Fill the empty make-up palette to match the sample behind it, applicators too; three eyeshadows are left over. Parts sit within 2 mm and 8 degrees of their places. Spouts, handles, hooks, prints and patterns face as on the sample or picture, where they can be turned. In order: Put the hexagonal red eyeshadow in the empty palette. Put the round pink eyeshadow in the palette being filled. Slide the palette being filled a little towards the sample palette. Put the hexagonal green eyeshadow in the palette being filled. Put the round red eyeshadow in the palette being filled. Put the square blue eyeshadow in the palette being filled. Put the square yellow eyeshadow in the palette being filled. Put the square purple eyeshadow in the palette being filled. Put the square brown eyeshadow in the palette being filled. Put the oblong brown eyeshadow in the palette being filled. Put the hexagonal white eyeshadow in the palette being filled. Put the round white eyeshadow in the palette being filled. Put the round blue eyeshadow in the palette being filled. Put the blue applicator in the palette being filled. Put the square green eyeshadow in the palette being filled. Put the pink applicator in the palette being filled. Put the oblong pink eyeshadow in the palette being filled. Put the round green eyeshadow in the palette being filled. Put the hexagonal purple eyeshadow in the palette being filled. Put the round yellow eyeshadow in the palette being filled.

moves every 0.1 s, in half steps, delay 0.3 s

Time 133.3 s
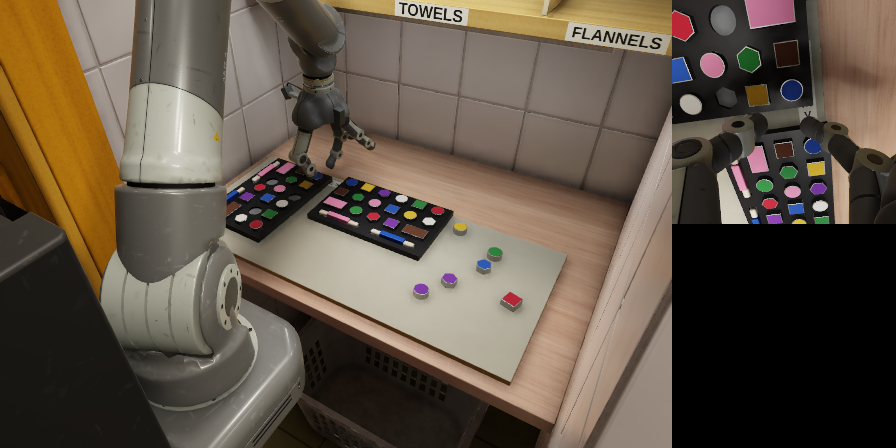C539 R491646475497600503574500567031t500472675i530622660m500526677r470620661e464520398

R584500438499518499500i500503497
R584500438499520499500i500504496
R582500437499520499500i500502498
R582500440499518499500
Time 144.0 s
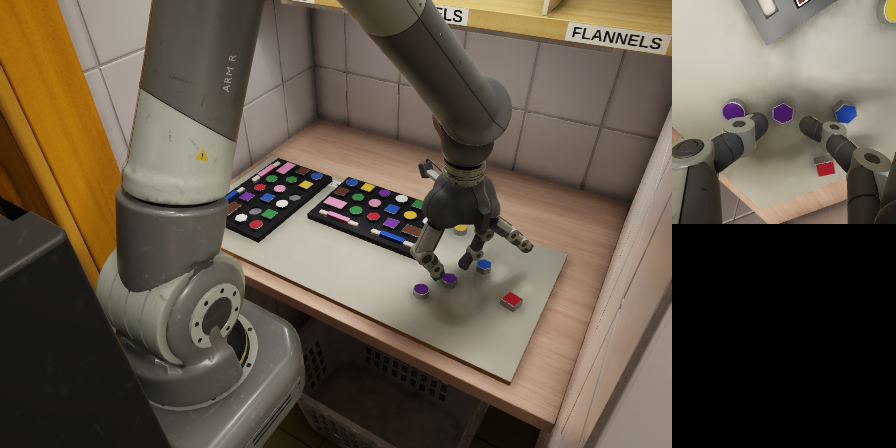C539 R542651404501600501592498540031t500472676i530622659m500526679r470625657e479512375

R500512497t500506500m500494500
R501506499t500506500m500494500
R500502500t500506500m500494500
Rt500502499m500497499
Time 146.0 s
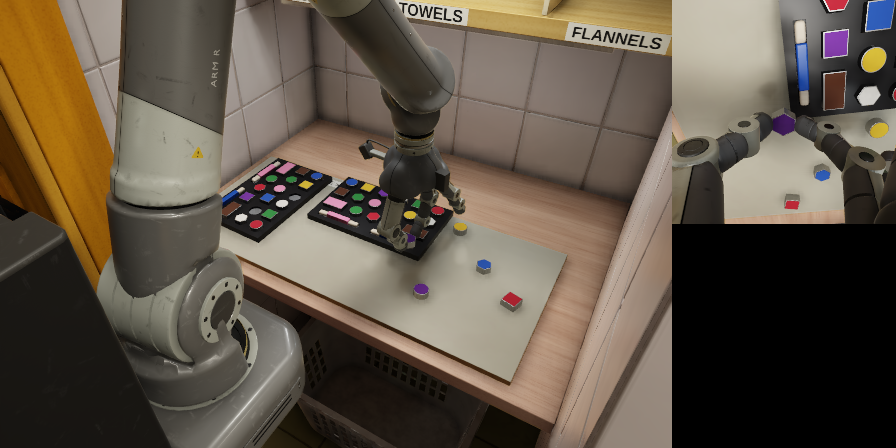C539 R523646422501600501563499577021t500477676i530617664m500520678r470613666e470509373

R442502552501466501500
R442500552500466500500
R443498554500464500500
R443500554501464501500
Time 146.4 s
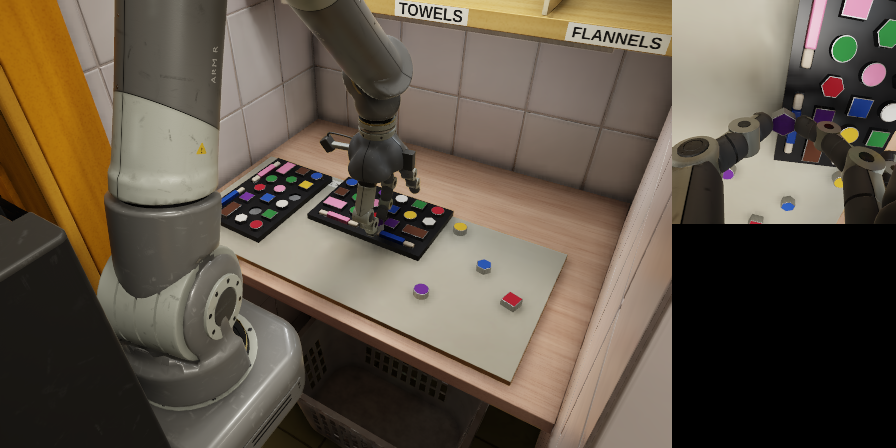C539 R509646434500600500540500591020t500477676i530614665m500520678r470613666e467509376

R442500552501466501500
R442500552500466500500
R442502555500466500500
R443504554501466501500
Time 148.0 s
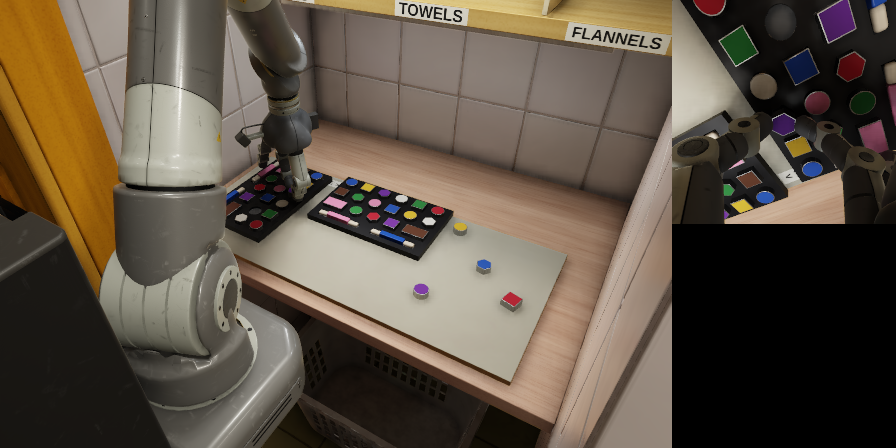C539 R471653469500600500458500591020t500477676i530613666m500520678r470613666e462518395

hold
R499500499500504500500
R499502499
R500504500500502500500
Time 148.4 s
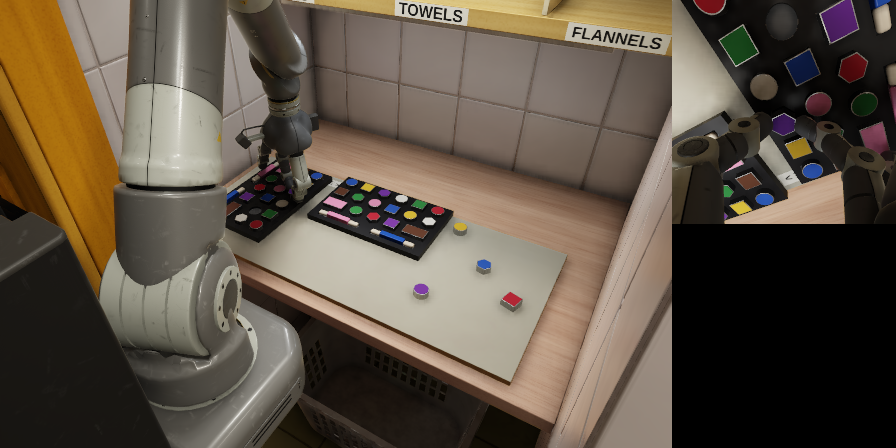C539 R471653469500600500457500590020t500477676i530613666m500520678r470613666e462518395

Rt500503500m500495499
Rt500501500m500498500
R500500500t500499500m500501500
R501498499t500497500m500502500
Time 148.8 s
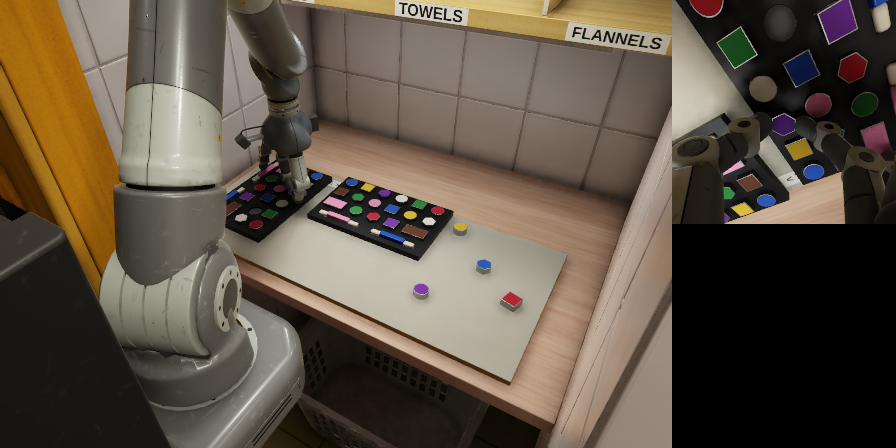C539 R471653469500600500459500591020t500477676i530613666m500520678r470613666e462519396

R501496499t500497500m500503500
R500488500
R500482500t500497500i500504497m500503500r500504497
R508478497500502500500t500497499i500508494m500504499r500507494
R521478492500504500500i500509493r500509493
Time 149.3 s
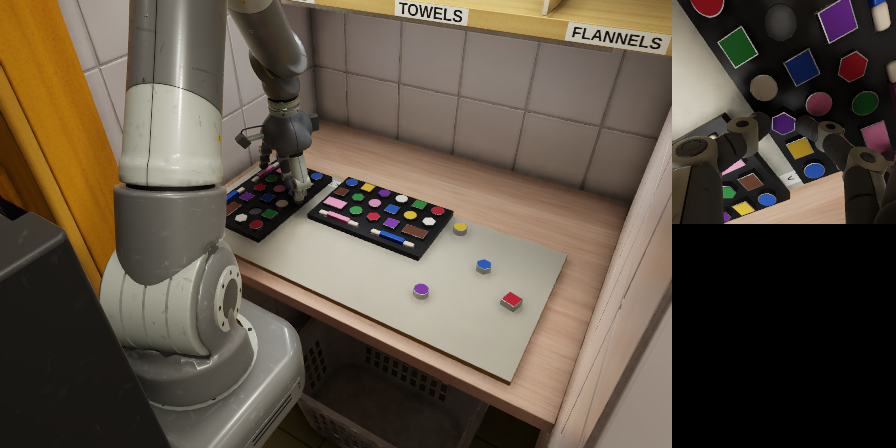C539 R471653469500600500459500591026t500474676i530613666m500523679r470613666e462518395

R540482485500506500500i500507494r500507494
R560486479500510500500t500499500i500504496r500505496
R578490471500510500500i500503498
R590494466500510500500
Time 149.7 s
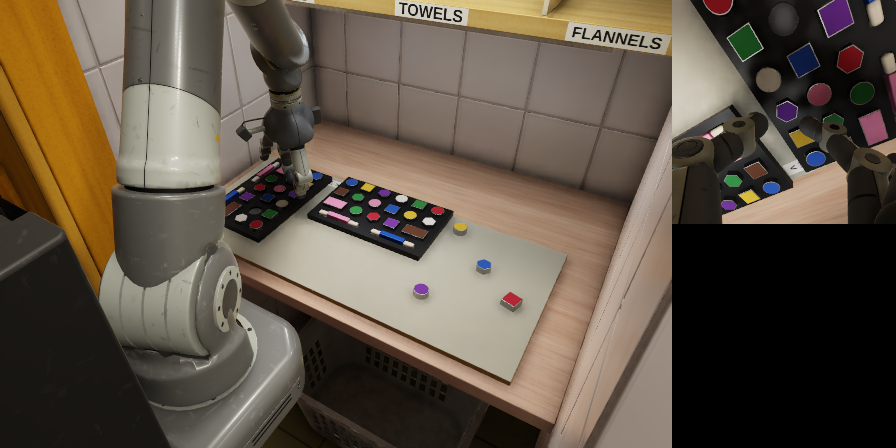C539 R474648467500600500461500592032t500471676i530621660m500527678r470621660e463516391

R595498465500512500500e524498489
R593500466500512500500e524500492
R593500466500510500500e528502493
R595500465500510500500
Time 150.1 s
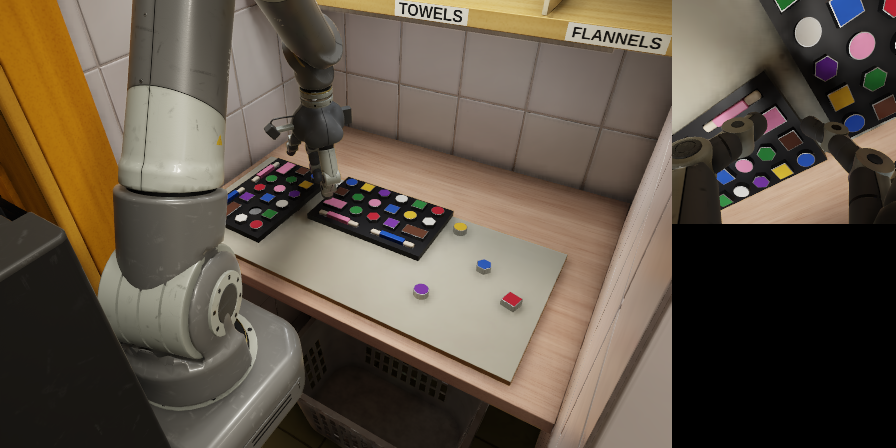C539 R492646461500600500468500595033t500471676i530625657m500527678r470624657e469515388

R593500466500510500500
R593500466500510500500
R593502466501510499500
R593504466501512499500
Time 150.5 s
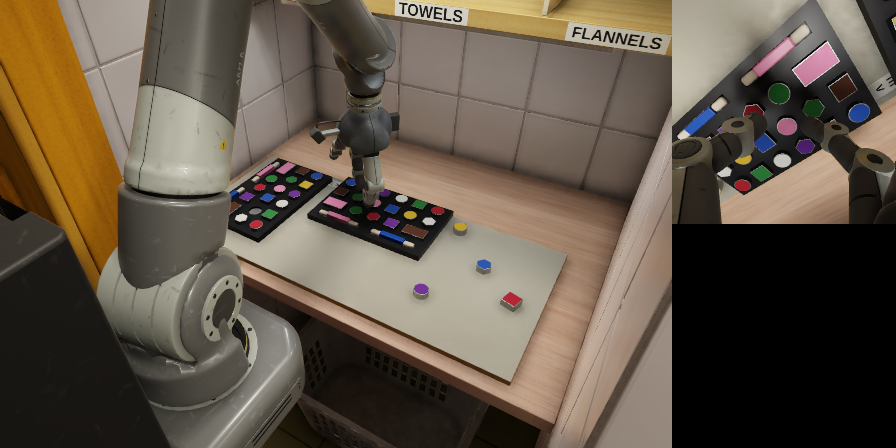C539 R513646453499600501476499597033t500471676i530625657m500527678r470624657e476516386

R593506463500512500500
R592510465500510500500
R581512471501510499500
R564512477501510499500
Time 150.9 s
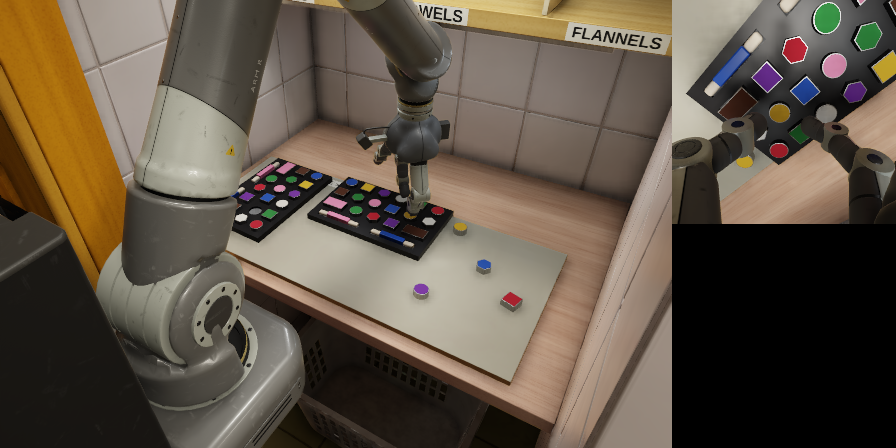C539 R534647446499600501485499599033t500471676i530625657m500527678r470624657e484518386

R545512484499508499500
R528510490499504499500
R513506495501502499500
hold
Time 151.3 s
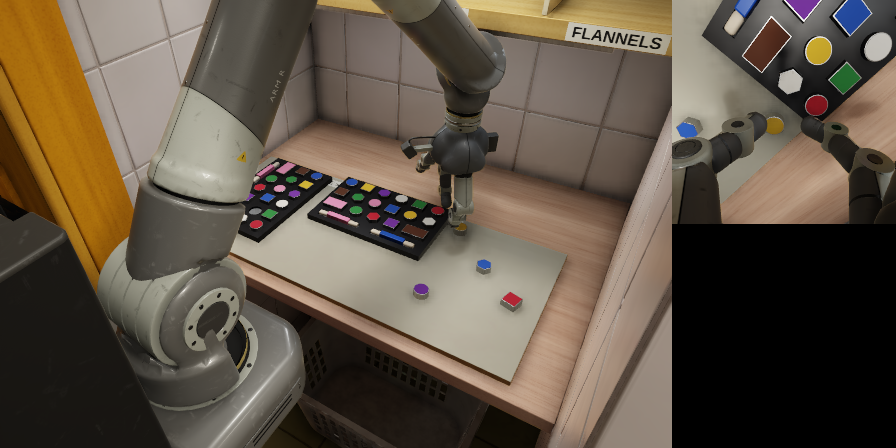C539 R551649440499600502492498600033t500471676i530625657m500527678r470624657e492522387

hold
hold
R500512500
R500526500
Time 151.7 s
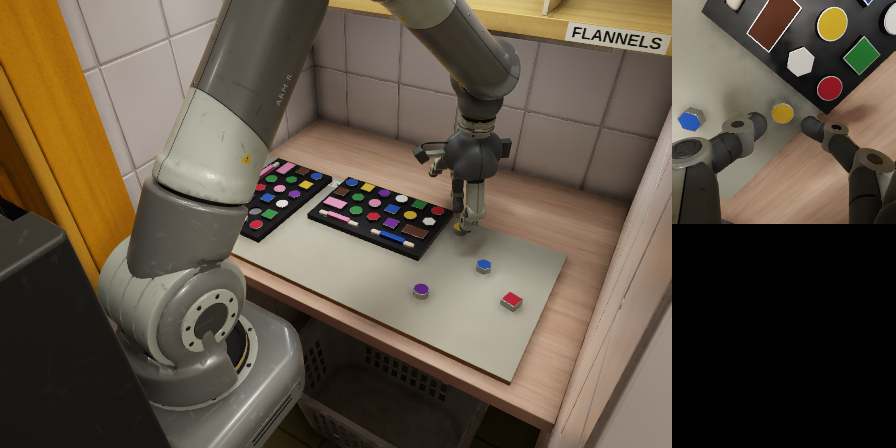C539 R554651439500600502494498600033t500471676i530625657m500527678r470624657e493523387

R500528500
R499522499t500504500m500496500
R499512499t500505500
R500506500m500496500
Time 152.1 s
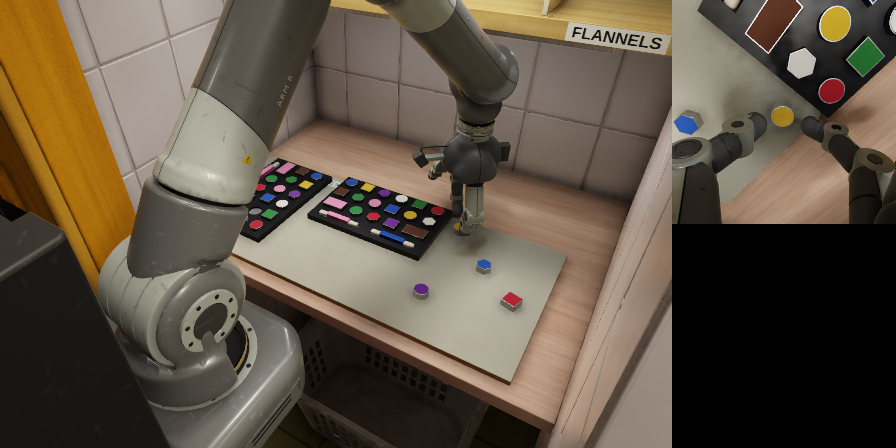C539 R554654439500600502494498600033t500471676i530625657m500527678r470624657e494524388

Rt500505500m500496500
Rt500505500m500496500
R500502503500500500500t500505500m500495500
R500500503t500502499m500498499
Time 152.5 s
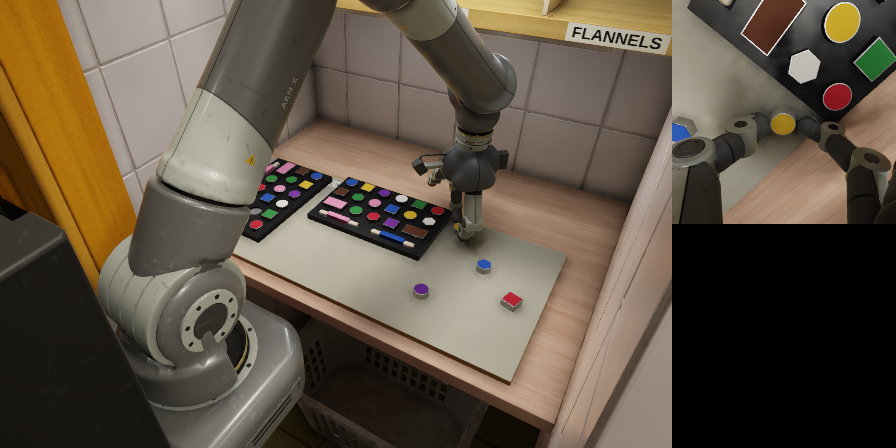C539 R554656439500600502494498600026t500474676i530625657m500523678r470624657e495525389

R499488501t500503499i500498502m500497499r500496504
R499474501i500496504r500494505
R490466502t500504499i500495504m500495499
R478468504i500496503r500496503
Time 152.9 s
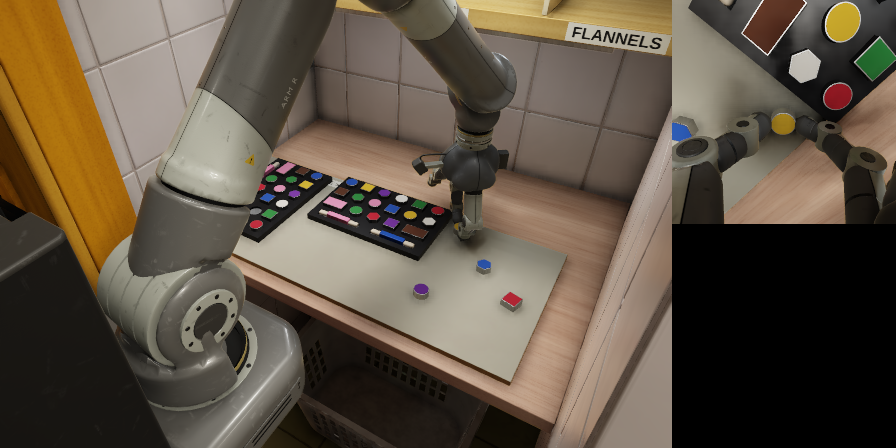C539 R554656439500600501494499600023t500475676i530624657m500522678r470624657e494524389

R455472508t500503499i500497503r500495503
R435478511499498501500i500495504r500495503
R416484515
R403490520500498500500i500498501r500499501
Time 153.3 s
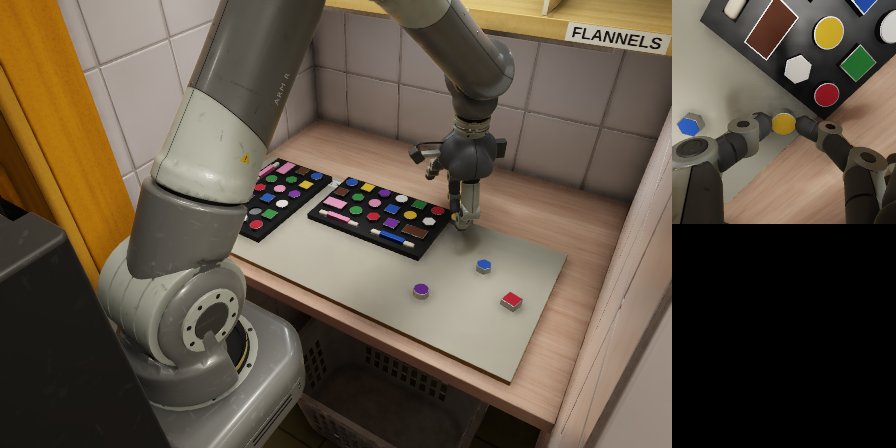C539 R550649440500600502494498600023t500476676i530619662m500522678r470618663e489520386

R396496522i500499501
R395498520497498500500i500498501
R398500520
R398500520500498500500i500500499
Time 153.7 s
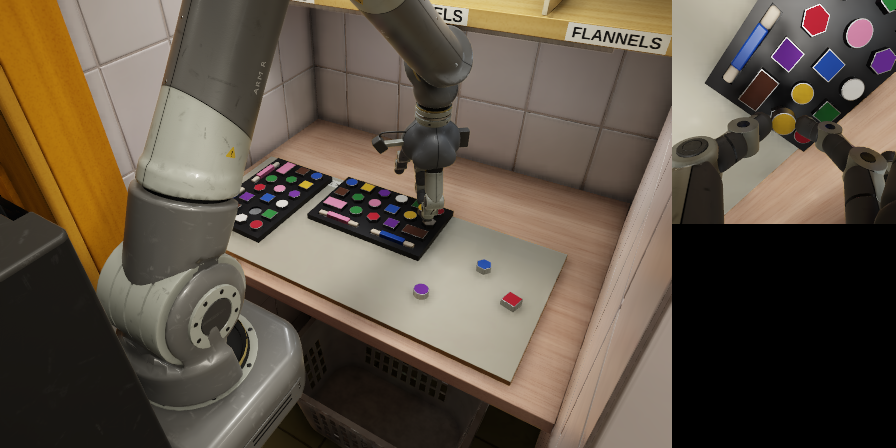C539 R530646443500600502492498600022t500476676i530615665m500522678r470614665e479515383

R397500517i500500499
R397500517499498501500
R398500520
R398500520499498501500
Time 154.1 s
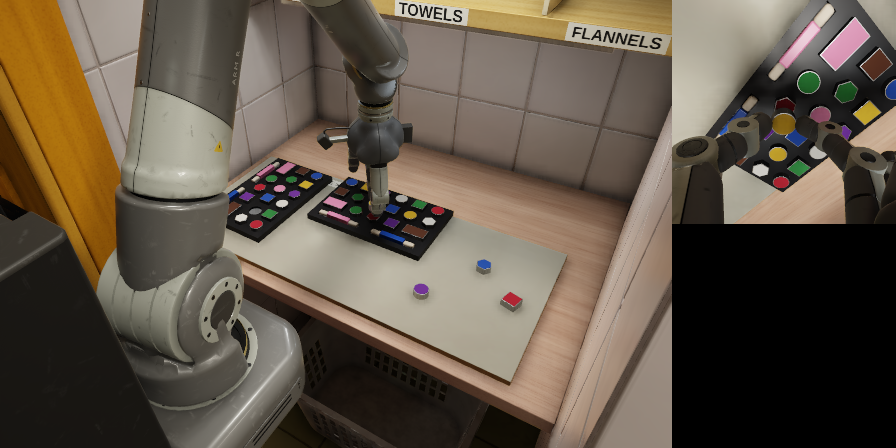C539 R507646448501600501491499600022t500476676i530613666m500522678r470613666e470512381

R398502520
R398504520501498501500
R398508520501496501500
R399510519e464506516
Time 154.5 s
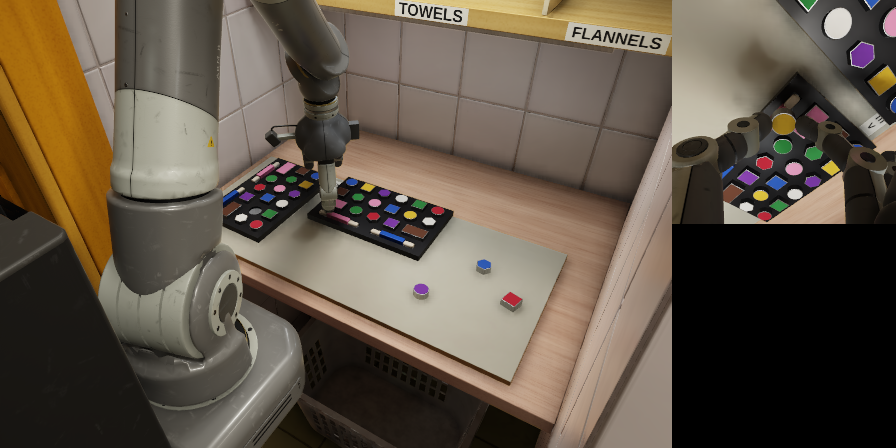C539 R484646452500600500490500599022t500476676i530613665m500522678r470613666e462511381

R412514517499498501500
R427516515
R451514509
R471512506
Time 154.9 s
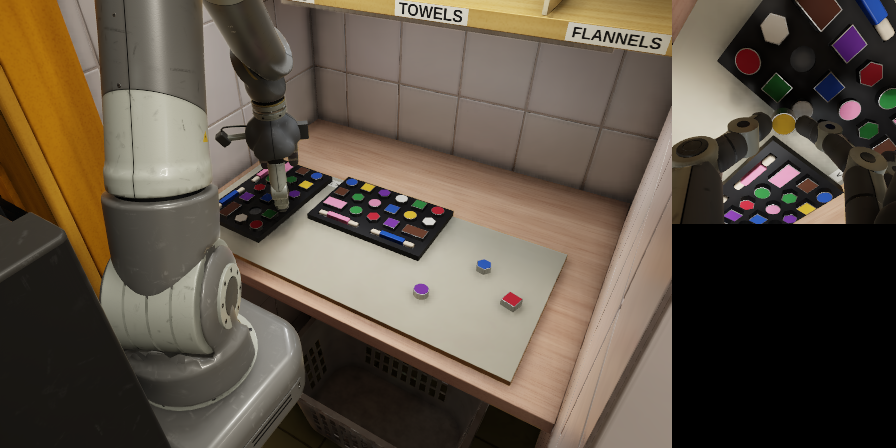C539 R461648456500600500488500599022t500476676i530613665m500522678r470613666e455512384

R487512502
R497514500
hold
hold
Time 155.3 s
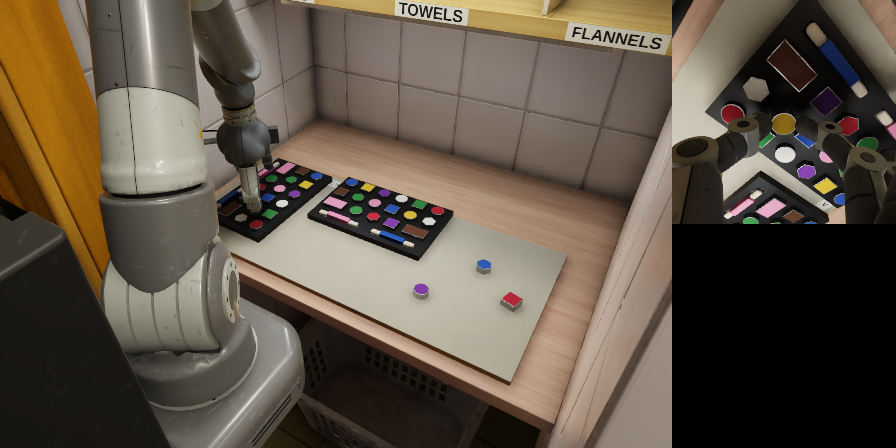C539 R451652458500600500488500599022t500476676i530613665m500522678r470613666e452513387

hold
R501502501t500505498i500501500m500492497
R503504500t500511496i500499501m500483493r500499501
R501504499t500518493i500497503m500472488r500495504
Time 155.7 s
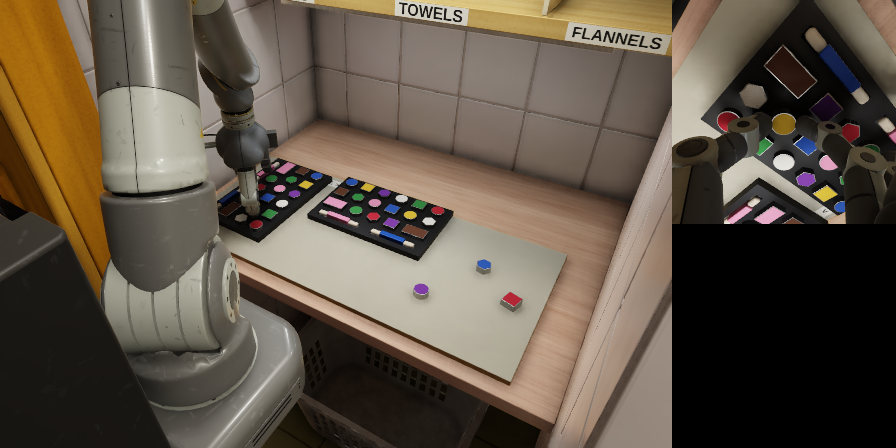C539 R451653458500600500488500599022t500476676i530613665m500522678r470613666e452514388

Rt500516494i500496503m500476490r500494504
Rt500505499i500500499m500492498r500499500
R500500500t500499500i500503498m500502500r500504497
R500498500t500497500m500503500
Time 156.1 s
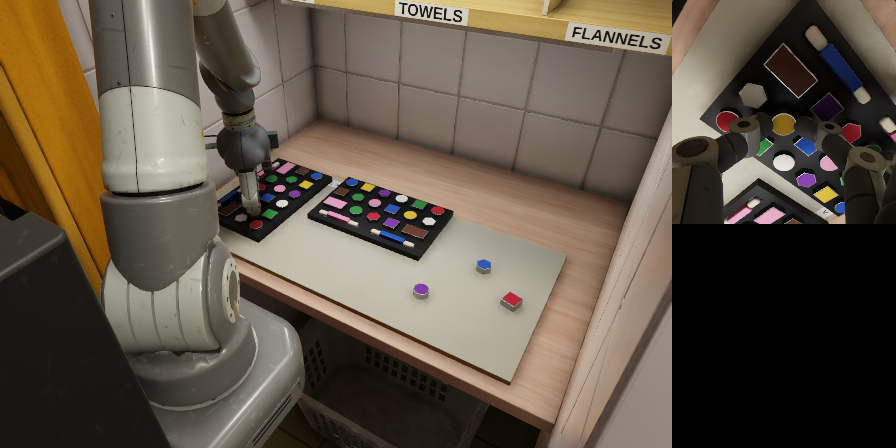C539 R451654458500600500488500599020t500477675i530611667m500520677r470610669e453514388

R500492500t500497500i500502499m500503500r500503498
R500466500
R501440499500498500500t500496500i500501499m500504500r500502499
R507426493500496500500t500488500i500506495m500511500r500506495
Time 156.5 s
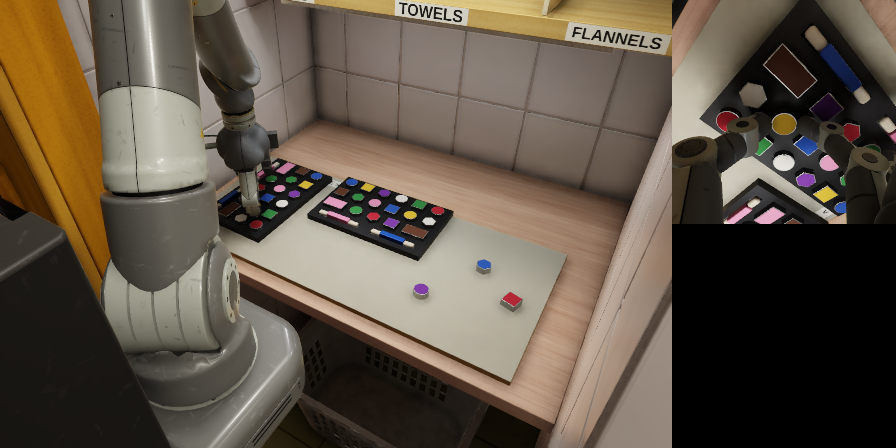C539 R451653458500600500488500599026t500475676i530614665m500524678r470613666e453514388

R512428487500492500500t500489500i500508494r500508494
R523440472500482500500i500508494r500508494
R533454457500474500500m500503500
R546468447500472500500i500503498r500502498
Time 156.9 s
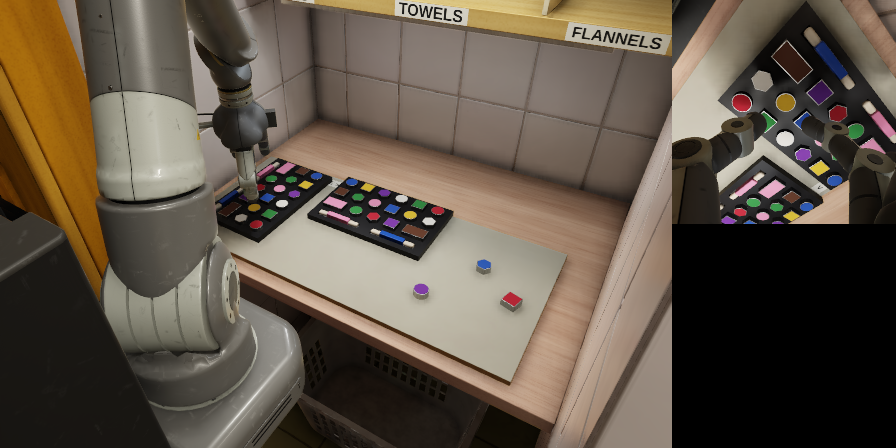C539 R453638456500600501484499599043t500466676i530618662m500532678r470618662e453509377

R551480441500474500500m500501500r500501499
R547490445500474500500i500501499r500503498
R539498454500474500500
R527502468499480499500r500502498
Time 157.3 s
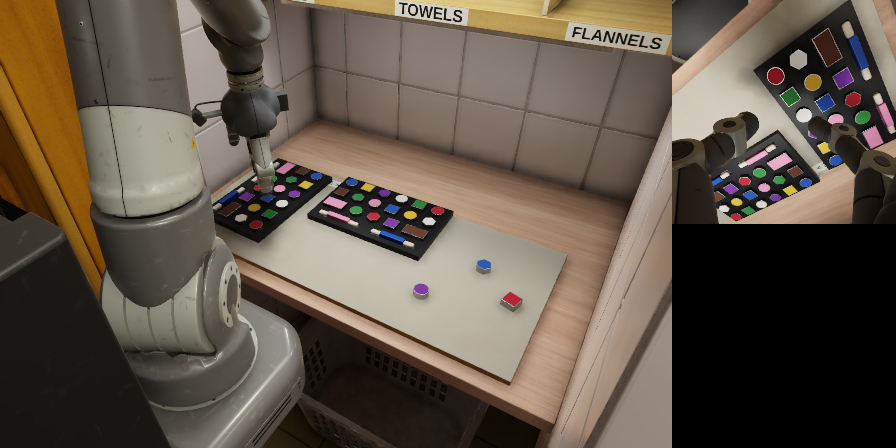C539 R462630445499600502464498593049t500462676i530624657m500535678r470622660e455505363

R516502479499488499500
R508500491
hold
hold
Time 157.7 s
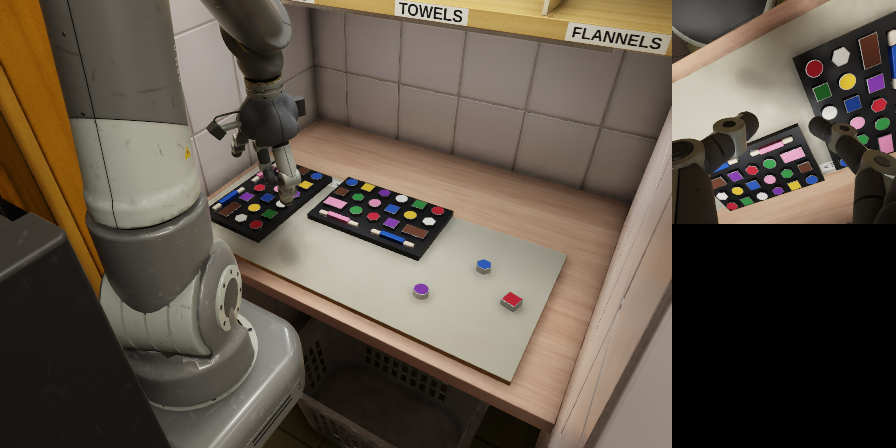C539 R469630437499600502450498587050t500462676i530625657m500535678r470625657e456503357

hold
hold
hold
hold
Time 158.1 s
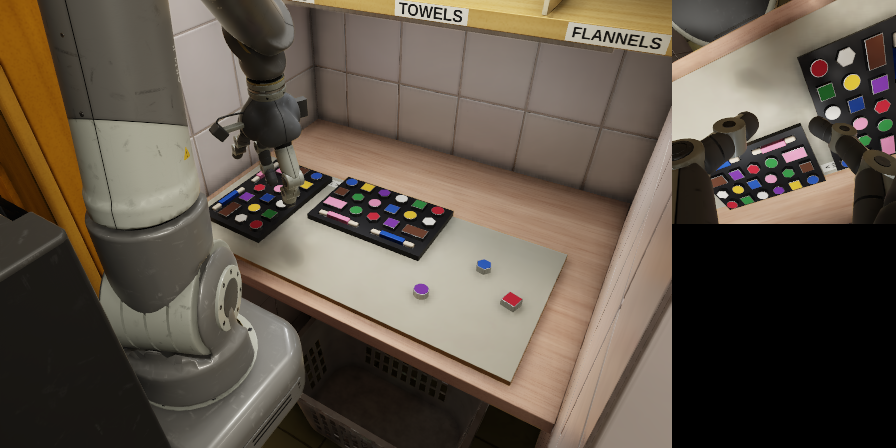C539 R469630437499600502450498587050t500462676i530625657m500535678r470625657e456503357

hold
hold
hold
hold
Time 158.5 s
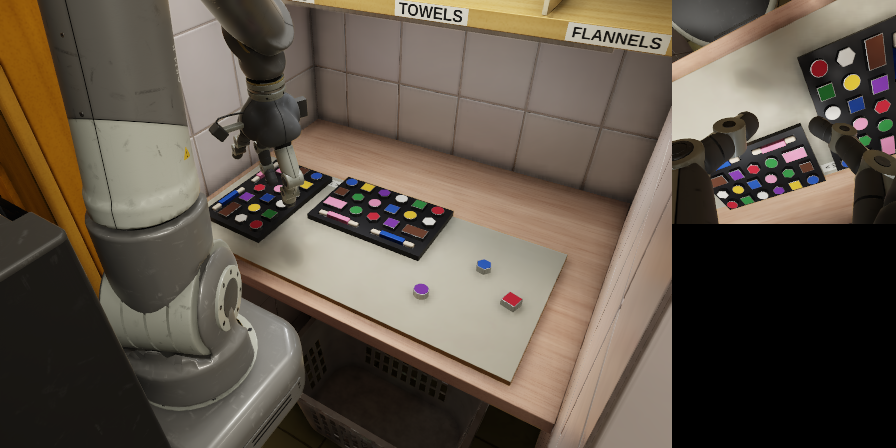C539 R469630437500600502450498587050t500462676i530625657m500535678r470625657e456503357

hold
hold
hold
hold
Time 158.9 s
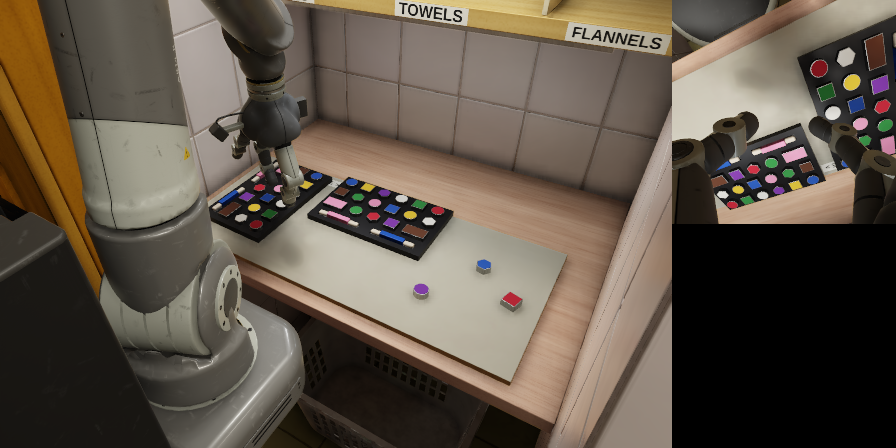C539 R469630437500600502450498587050t500462676i530625657m500535678r470625657e456503357

done
